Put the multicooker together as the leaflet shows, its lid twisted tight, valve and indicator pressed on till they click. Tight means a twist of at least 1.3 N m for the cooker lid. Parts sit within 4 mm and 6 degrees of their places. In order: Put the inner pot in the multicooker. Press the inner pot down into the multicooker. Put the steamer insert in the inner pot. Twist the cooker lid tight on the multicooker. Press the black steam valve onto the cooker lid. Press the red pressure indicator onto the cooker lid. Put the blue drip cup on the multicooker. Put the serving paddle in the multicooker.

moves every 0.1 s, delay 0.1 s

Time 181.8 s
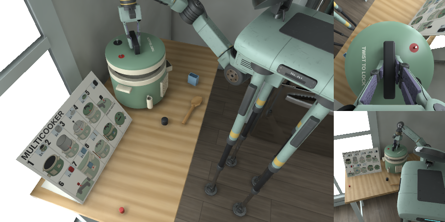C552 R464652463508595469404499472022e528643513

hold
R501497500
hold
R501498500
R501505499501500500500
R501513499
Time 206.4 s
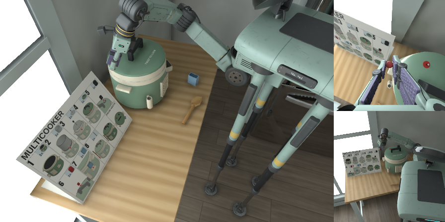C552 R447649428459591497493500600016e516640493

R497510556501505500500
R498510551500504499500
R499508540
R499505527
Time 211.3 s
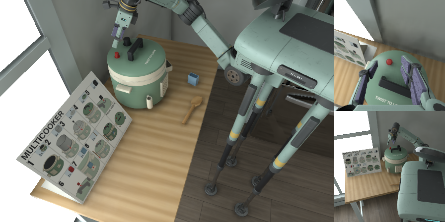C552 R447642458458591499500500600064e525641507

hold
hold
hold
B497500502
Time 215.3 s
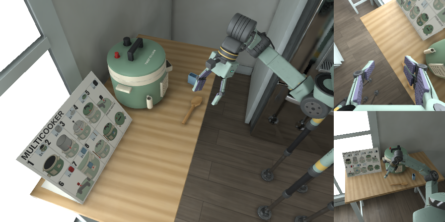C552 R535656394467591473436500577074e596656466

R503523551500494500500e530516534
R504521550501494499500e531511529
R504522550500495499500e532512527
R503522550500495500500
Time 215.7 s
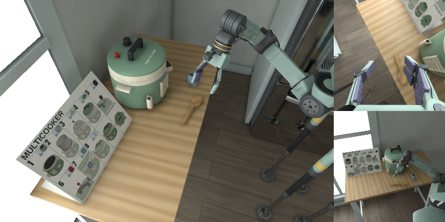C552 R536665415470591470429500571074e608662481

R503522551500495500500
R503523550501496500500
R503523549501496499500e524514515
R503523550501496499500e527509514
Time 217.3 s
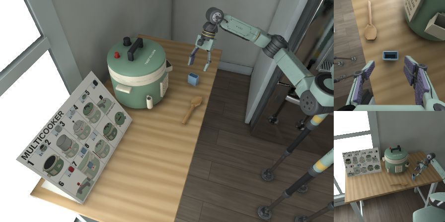C552 R539701484476590465417500556074e636683498

hold
R497508497
R493516494
R492522492
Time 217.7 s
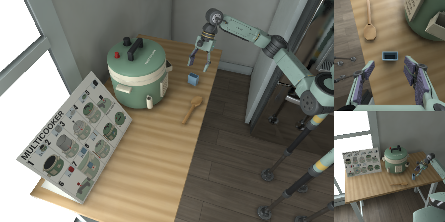C552 R539703483476591465417500556074e636683498

R492523491
R494520492
R496516494
R498509496
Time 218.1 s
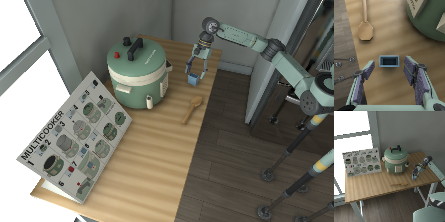C552 R536712480476591465417500556074e635688498

hold
R500500500
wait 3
R500500500501500500472
hold
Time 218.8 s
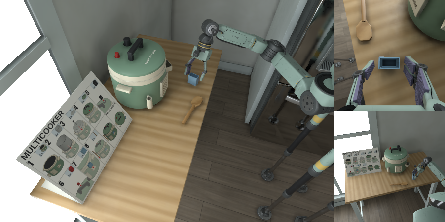C552 R535713479476591465417500556074e635689498

hold
hold
hold
hold
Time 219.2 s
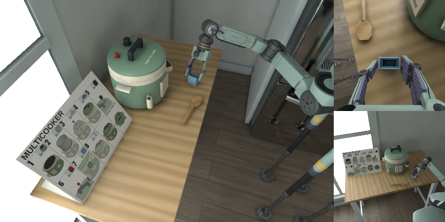C552 R535713479476591466417500556055e635689498

hold
hold
R500500500500500500496
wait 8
R499490501500501500500
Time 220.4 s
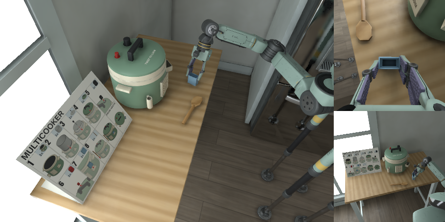C552 R535713479476591466417500556049e635689498

R497478502500502500500
R494464504500506500500
R489455506500509500500
R482451507500512500500
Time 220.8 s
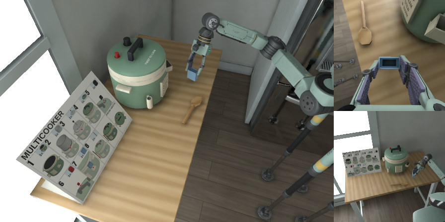C552 R534703480474591467421500561049e633684497

R475451507500514500500
R469459507500516500500
R462465507501517501500
R457477506501517501500
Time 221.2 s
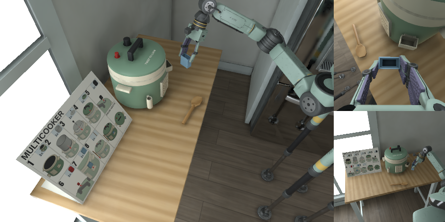C552 R522684483469591472435501576049e623670492

R455489504501517501500
R463499502501513501500
R475504501501508501500
R488504501
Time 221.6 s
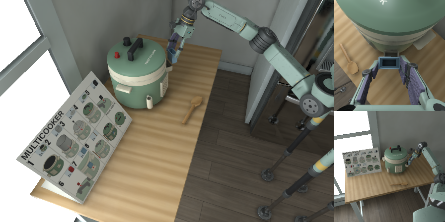C552 R506679485464591480452500588049e610662483

R495503501500502500500
hold
R499500500
hold
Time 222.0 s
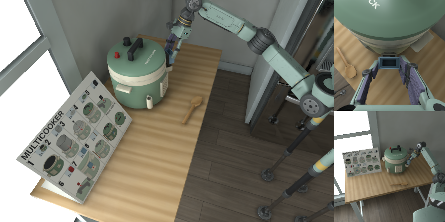C552 R504680485463591481454500589049e607662481

hold
hold
R496501498
R492503495500499500500
R491505494
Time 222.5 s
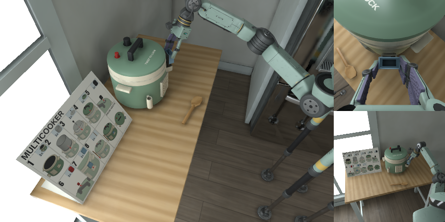C552 R503680484463591481454500589049e607662480

R492507496
R496508499
R498508499
R500509500
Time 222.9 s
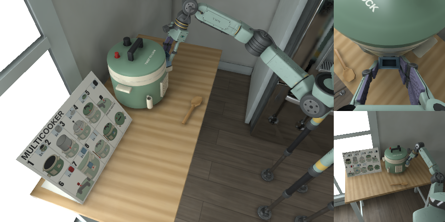C552 R500683483463591481453500588049e604663479

R500512500
R500515500
R500514500
R500509500
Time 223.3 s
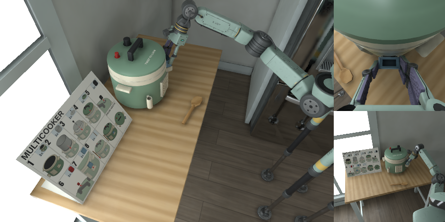C552 R500688483463591481453500588049e606666481

hold
hold
R500501500500500500515
hold
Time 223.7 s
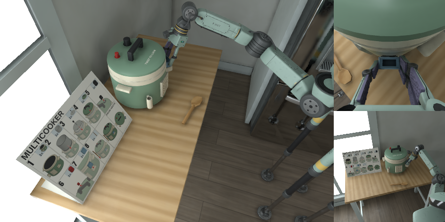C552 R500690483463591481453500588049e606667481

hold
hold
hold
hold
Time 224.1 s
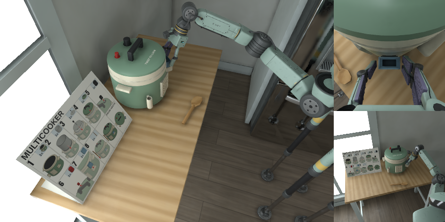C552 R500690483463591481453500588064e606667482

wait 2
R504490502
R508481504
R510478502500499500500
R511484497500498499500
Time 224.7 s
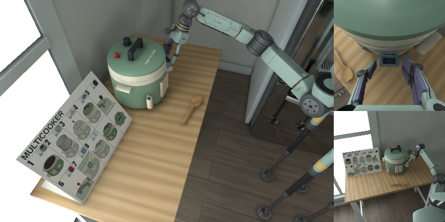C552 R503685484463591481453500588064e607665481

R516490484501497499500
R522493472502495498500
R528496460503492498500
R530500455504490497500
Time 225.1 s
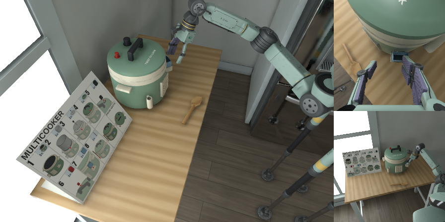C552 R510681476466592481448499586064e612663484

R530506452504489497500
R530510450503487497500e507507506
R527515451503486496500
R523521453503485495500
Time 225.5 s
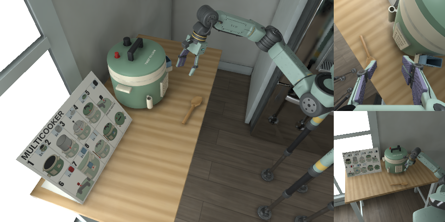C552 R523683456472594481435495576064e618664488

R518528454504483494500
R514533459504482494500
R508537466503483494500
R505538473502485494500
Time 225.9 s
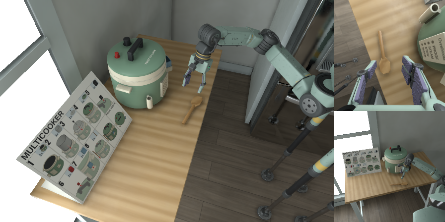C552 R530695438483597482418497558064e616668488

R502532482501490496500
R500524490500495498500
R499513496
hold
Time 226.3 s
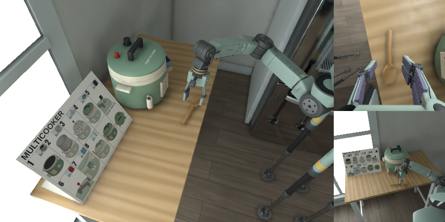C552 R530708431491598482412500547064e611674486

hold
hold
R500509499500500500478
R499518498
R498524497
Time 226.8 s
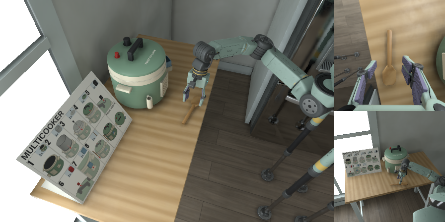C552 R530709431490598482412500547064e611675486

R497523496
R498521495
R498516497
R499510499
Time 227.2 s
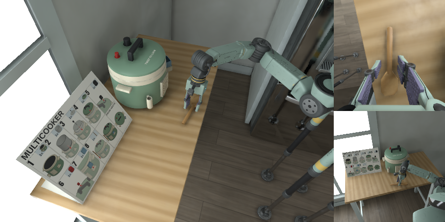C552 R529719429491598482412500547042e610680487

hold
hold
hold
R500500500500500501460
R500500500500500501460
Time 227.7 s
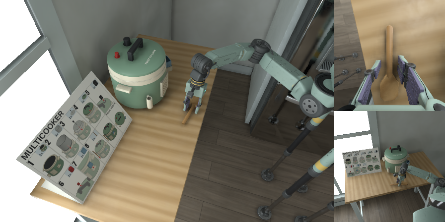C552 R529721429490598482412500547042e610681487

R500500500500500500460
R500499500500500500462
hold
R500500500
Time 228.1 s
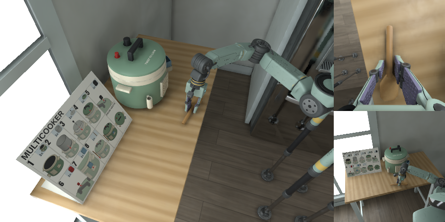C552 R529721429490598482412500547022e610681487

hold
hold
hold
hold
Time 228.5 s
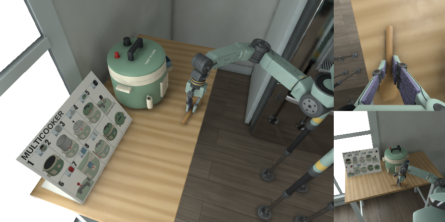C552 R529721429490598482412500547015e611681487

hold
hold
R499489499502498500500
R497476498506496502500
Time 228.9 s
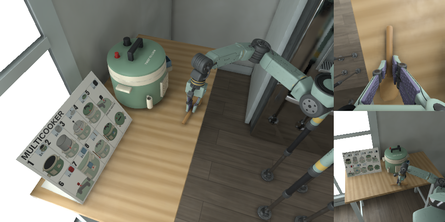C552 R529721429490598482412500547015e611681487

R492463497515492505500
R486457495522487508500
R480455494527484508500
R476458493529484507500
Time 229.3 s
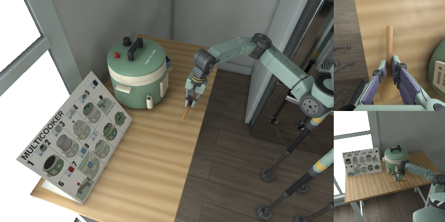C552 R526708428484599499408486535015e606668481

R473463493530485506500
R471466493530484506500
R469469494531485505500
R468473494532486503500
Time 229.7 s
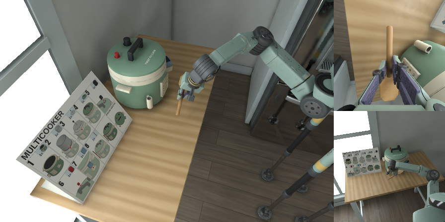C552 R515692425472590534405469504015e597651465

R467476494532487502500e481486459
R467479495532487501500e479500465
R468483495532488500500e480504466
R467487495533490500500
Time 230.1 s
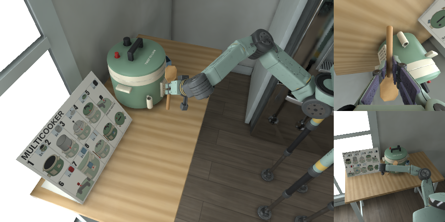C552 R502681423460566564408473471015e589645448

R467489496533492499500
R468491496532493499500
R474495497524495499500
R480499499515496499500
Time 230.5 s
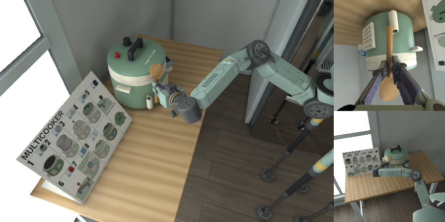C552 R488675421453533582412492453015e582646433

R488501501507498499500
R494502501503499500500
hold
R499501500
